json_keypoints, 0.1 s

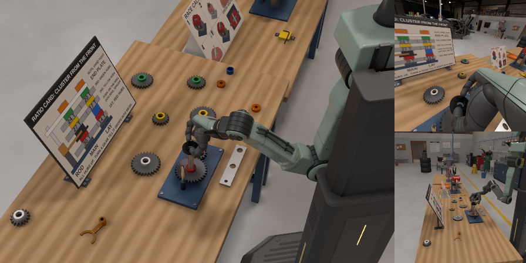R 205 440 156, -4 43 -90, 100 8 -1, 18, tips 23 30 130, 23 80 131, 8 54 76, -14 52 67. Base. Camera -890 592 1464, 66 -11 -75, -16 -99 0
{"arm": {"points": [210.2, 387.4, 263.8, 186.3, 438.1, 156.0, 224.2, 441.1, 155.7], "thumb": [22.5, 29.9, 129.7], "index": [23.2, 80.2, 130.8], "middle": [8.0, 53.8, 76.0], "ring": [-14.2, 51.9, 67.4]}, "base": [0.0, 0.0, 0.000]}

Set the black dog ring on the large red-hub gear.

{"arm": {"points": [210.1, 386.4, 249.7, 193.5, 437.8, 141.9, 216.7, 439.6, 141.7], "thumb": [22.8, 40.9, 125.5], "index": [24.5, 69.8, 125.9], "middle": [8.0, 53.4, 76.3], "ring": [-13.7, 51.2, 67.7]}}
